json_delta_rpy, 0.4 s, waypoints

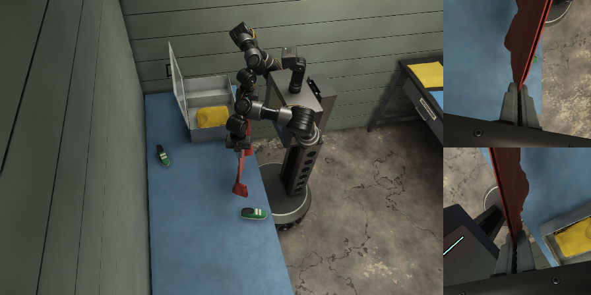R 319 40 501, -9 4 -100, 91 -39 -10, 3. L 443 311 500, -9 4 -99, -91 39 10, 2. Base. Camera 761 1177 1772, -15 -58 -80, -97 25 0

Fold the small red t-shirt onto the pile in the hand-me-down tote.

{"right": {"position": {"x": -34.4, "y": 10.7, "z": -4.5}, "rotation": {"roll": 1.1, "pitch": 2.8, "yaw": -3.6}, "grip": 0.05}, "left": {"position": {"x": -21.5, "y": 4.2, "z": -3.7}, "rotation": {"roll": 0.9, "pitch": 2.8, "yaw": -3.5}, "grip": 0.00}}
